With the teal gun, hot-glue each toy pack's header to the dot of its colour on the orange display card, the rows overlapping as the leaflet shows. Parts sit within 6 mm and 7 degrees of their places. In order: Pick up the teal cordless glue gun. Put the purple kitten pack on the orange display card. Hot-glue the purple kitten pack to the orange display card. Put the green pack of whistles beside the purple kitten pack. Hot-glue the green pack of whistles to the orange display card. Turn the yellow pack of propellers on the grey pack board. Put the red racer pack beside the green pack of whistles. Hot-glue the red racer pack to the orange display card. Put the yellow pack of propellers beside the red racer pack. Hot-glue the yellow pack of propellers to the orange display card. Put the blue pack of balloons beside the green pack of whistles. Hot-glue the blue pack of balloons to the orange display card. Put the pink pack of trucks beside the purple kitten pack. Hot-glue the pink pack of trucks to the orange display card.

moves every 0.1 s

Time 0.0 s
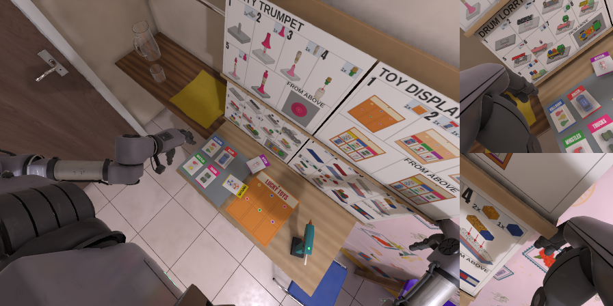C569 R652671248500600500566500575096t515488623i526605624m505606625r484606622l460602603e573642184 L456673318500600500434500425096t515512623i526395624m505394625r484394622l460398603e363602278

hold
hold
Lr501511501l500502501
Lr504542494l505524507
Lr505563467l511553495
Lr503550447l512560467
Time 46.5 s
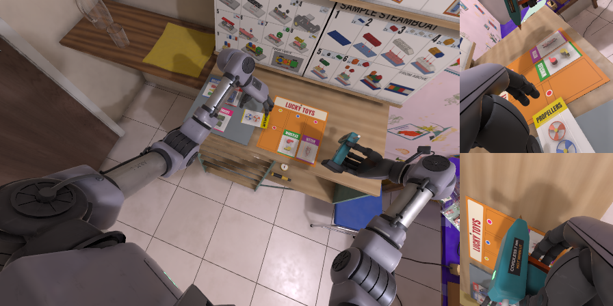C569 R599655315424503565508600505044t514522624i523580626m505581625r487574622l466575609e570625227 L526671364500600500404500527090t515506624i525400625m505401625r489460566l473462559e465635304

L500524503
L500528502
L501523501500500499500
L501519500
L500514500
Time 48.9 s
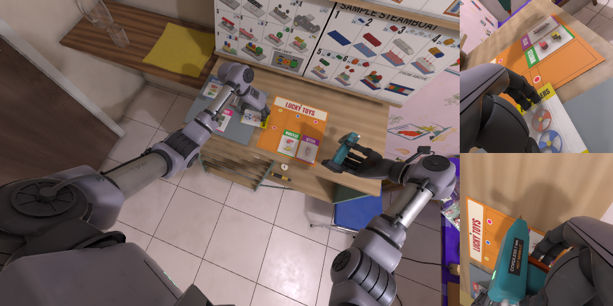C569 R599655315424503565508600505044t514522624i523580626m505581625r487574622l466575609e570625227 L526684364500600500404500527071t515498624i524412626m505411625r489460563l473462557e465636304

Ll500500498
Lr500500497l500500498
hold
L500498500r500499497l500499498
L500490500
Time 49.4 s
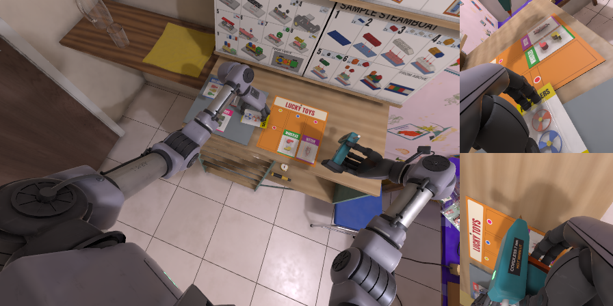C569 R599655315424503565508600505044t514522624i523580626m505581625r487574622l466575609e570625227 L526684364500600500404500527071t515498624i524412626m505411625r488459558l473462554e465636304

L500481501500499500500r500499498l500499498
L499478501500494500500
L498481500500489500500r500499498l500499498
L497490499499485500500
L497497499499483500500
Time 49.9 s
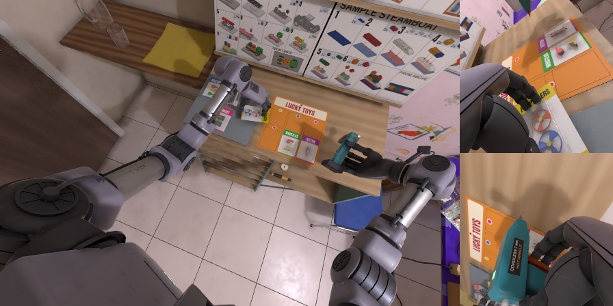C569 R599655315424503565508600505044t514522624i523580626m505581625r487574622l466575609e570625227 L525675364500600500401500511071t515498624i524412626m505411625r488458556l472461551e462638302

L497500500500482500500
L497500499500481500500
L497500499500481500500
L497501500500481500500
L497501500500481500500
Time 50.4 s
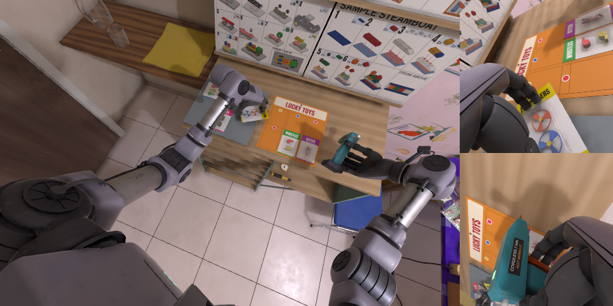C569 R599655315424503565508600505044t514522624i523580626m505581625r487574622l466575609e570625227 L523675364500600500403500477071t515498624i524412626m505411625r488458555l472460551e459644295

L497500499500481500500
L496500499500481500500
L496500500500481500500
L497501500500481500500
L497500500501482500500
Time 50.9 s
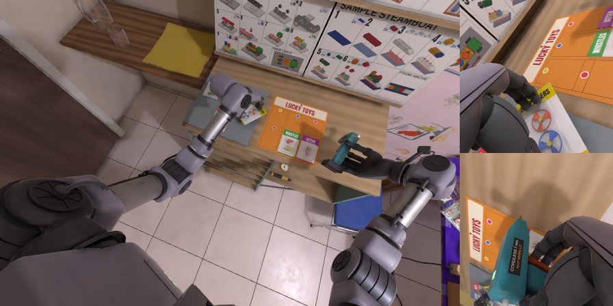C569 R599655315424503565508600505044t514522624i523580626m505581625r487574622l466575609e570625227 L521676364501600499416500446071t515498624i524412626m505411625r488458555l472460551e459648287

L497500499501482501500
L496500499500481501500
L497500500500481500500
L497501500500481500500
L497501499500481500500
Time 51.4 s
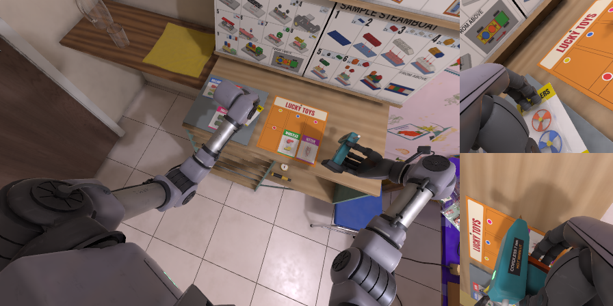C569 R599655315424503565508600505044t514522624i523580626m505581625r487574622l466575609e570625227 L519676363501600500439500421071t515498624i524412626m505411625r488458555l472460551e462650280

L497500499500482500500
L497500500500483500500
L497502500500486501500
L498507500500489501500
L499512500500492501500
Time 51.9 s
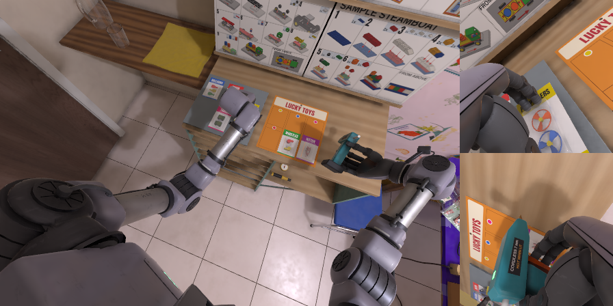C569 R599655315424503565508600505044t514522624i523580626m505581625r487574622l466575609e570625227 L518678363500600500461500408071t515498624i524412626m505411625r488458555l472460551e466650275

L499515500
L500515500
L500513500501500500500
L500511500
hold
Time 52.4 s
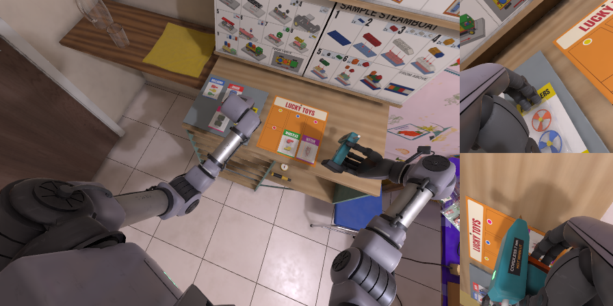C569 R599655315424503565508600505044t514522624i523580626m505581625r487574622l466575609e570625227 L518684363500600500463500407071t515498624i524412626m505411625r488458555l472460551e465651274

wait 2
Lt501489501i500506500m500505500l500499500
Lt500496500i500502500m500502500
Lt500501500i500499500m500499500l500501500
Ll500501500
Li500499500m500499500
Lt500501500i500499500m500499500
Lt500503500i500497500m500497500
Lt500505500i501494500m500494500r500501503l500501502
Lt500503500r500502506l500501504
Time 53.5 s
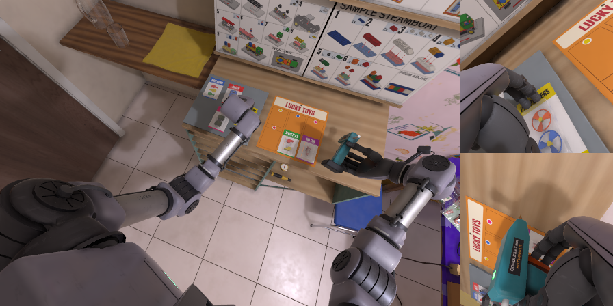C569 R599655315424503565508600505044t514522624i523580626m505581625r487574622l466575609e570625227 L518684363500600500463500407083t514504624i525405626m505405625r488458557l473461552e465651274

Lt501500500r500503506l500501506
Lr500501506l500501505
Lr500500505l500501504
hold
L500499500
